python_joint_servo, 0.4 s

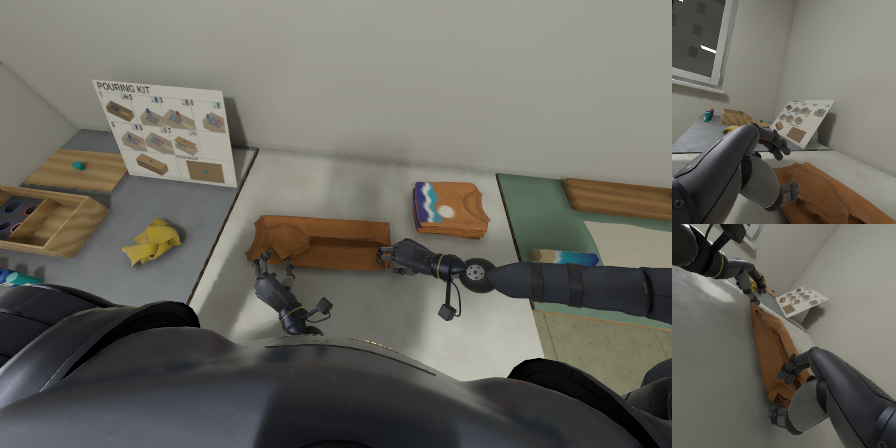R joints 66 61 -121 120 -59 -9 112, 351 -108 31, 14 33 -93, 37 86 36, 40, tips 15 20 124, 23 74 126, 7 74 126, -10 40 66, -21 39 60. L joints -23 21 -54 112 -94 -100 146, 308 192 73, 88 21 -42, -4 -85 -52, 39, tips 14 -20 124, 24 -74 125, 6 -74 125, -10 -40 66, -21 -39 59. Torso joints 744. Base. Head 8 60. Camera 116 9 639, 49 7 -87, 14 -99 0
right.servo_j([1.160, 1.058, -2.117, 2.093, -1.027, -0.159, 1.954])
right.gripper.move(0.040)
right.move_thumb(0.015, 0.020, 0.124)
right.move_index(0.023, 0.074, 0.126)
right.move_middle(0.007, 0.074, 0.126)
right.move_ring(-0.010, 0.040, 0.066)
right.move_little(-0.021, 0.039, 0.060)
left.servo_j([-0.395, 0.362, -0.938, 1.955, -1.644, -1.739, 2.552])
left.gripper.move(0.039)
left.move_thumb(0.014, -0.020, 0.124)
left.move_index(0.024, -0.074, 0.125)
left.move_middle(0.006, -0.074, 0.125)
left.move_ring(-0.010, -0.040, 0.066)
left.move_little(-0.021, -0.039, 0.059)
torso.move(0.744)
base.move(0.000, 0.000, 0.000)
head.move(0.141, 1.049)

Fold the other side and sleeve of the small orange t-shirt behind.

right.servo_j([1.224, 1.006, -2.215, 2.090, -0.945, -0.239, 1.918])
right.gripper.move(0.039)
right.move_thumb(0.015, 0.019, 0.124)
left.servo_j([-0.394, 0.362, -0.938, 1.955, -1.643, -1.738, 2.552])
left.move_thumb(0.015, -0.020, 0.124)
head.move(0.143, 1.047)
